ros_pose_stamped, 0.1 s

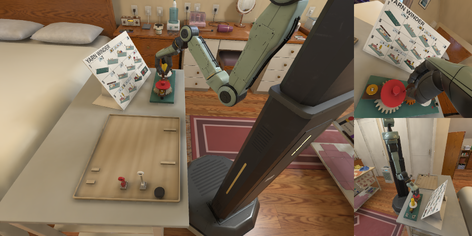R 524 181 132, 1 2 -100, 80 60 2, 10, tips 20 41 148, 31 71 150, 8 69 149, -13 51 67. Base. Camera -282 526 630, 62 -35 -70, -45 -89 5
pose: {position: {x: 0.5241, y: 0.1813, z: 0.1321}, orientation: {x: 0.449, y: 0.894, z: 0.012, w: 0.001}}
gripper: {position: 0.0100}
thumb: {thumb_x: 0.0200, thumb_y: 0.0410, thumb_z: 0.1479}
index: {index_x: 0.0312, index_y: 0.0712, index_z: 0.1500}
middle: {middle_x: 0.0082, middle_y: 0.0689, middle_z: 0.1493}
ring: {ring_x: -0.0134, ring_y: 0.0515, ring_z: 0.0675}
base: {forward: 0.0000, left: 0.0000, turn_left: 0.000}

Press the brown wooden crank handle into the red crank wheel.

pose: {position: {x: 0.5244, y: 0.1809, z: 0.1314}, orientation: {x: 0.449, y: 0.893, z: 0.011, w: 0.002}}
gripper: {position: 0.0000}
thumb: {thumb_x: 0.0224, thumb_y: 0.0636, thumb_z: 0.1396}
index: {index_x: 0.0283, index_y: 0.0573, index_z: 0.1451}
middle: {middle_x: 0.0071, middle_y: 0.0593, middle_z: 0.1450}
ring: {ring_x: -0.0133, ring_y: 0.0506, ring_z: 0.0679}
